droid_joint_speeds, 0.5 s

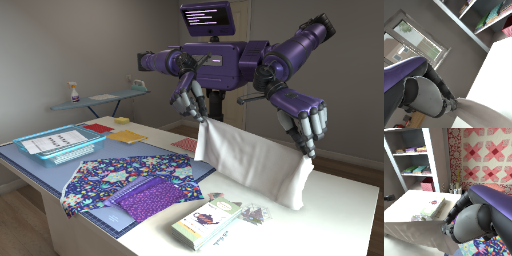R joints 95 -13 -88 65 55 -53 104, 806 451 267, 0 64 -77, 100 0 0, 0, tips 27 82 214, 28 106 217, 12 79 110, -17 75 98, -39 73 89. L joints -42 125 22 91 53 -72 95, 801 900 216, 1 42 -91, -53 -77 -36, 0, tips 25 -67 219, 30 -91 220, 11 -79 110, -18 -75 98, -39 -73 89. Torso joints 508. Camera 1711 1101 591, -74 -59 -32, -62 79 -2

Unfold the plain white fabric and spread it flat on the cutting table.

[0.00, 0.00, 0.00, 0.00, 0.00, 0.00, 0.00, 1.00, 0.000, 0.000, 0.000, 0.000, 0.000, 0.000, 0.000, 0.000, 0.000, 0.000, 0.000, 0.000, 0.000, 0.000, 0.000, 0.00, 0.00, 0.00, 0.00, 0.00, 0.00, 0.00, 1.00, 0.000, 0.000, 0.000, 0.000, 0.000, 0.000, 0.000, 0.000, 0.000, 0.000, 0.000, 0.000, 0.000, 0.000, 0.000, 0.000]
